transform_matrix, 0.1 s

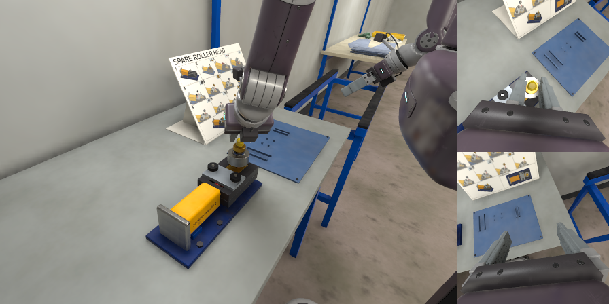R 277 -413 204, 68 -7 -73, -11 -99 -1, 94. L 436 17 154, 42 -49 -76, -76 -65 0, 28. Base. Camera 175 482 448, 45 -71 -54, -83 -56 6
right matrix: 0.726 -0.113 0.678 0.277 -0.088 -0.994 -0.071 -0.413 0.682 -0.009 -0.731 0.204; gripper: 0.094
left matrix: 0.494 -0.762 0.419 0.436 -0.580 -0.648 -0.494 0.017 0.648 0.001 -0.762 0.154; gripper: 0.028
base: 0.000 0.000 0.000

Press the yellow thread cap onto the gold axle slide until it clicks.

right matrix: 0.726 -0.113 0.678 0.277 -0.088 -0.994 -0.071 -0.412 0.682 -0.009 -0.731 0.204
left matrix: 0.494 -0.762 0.418 0.433 -0.581 -0.647 -0.494 0.019 0.648 0.001 -0.762 0.172
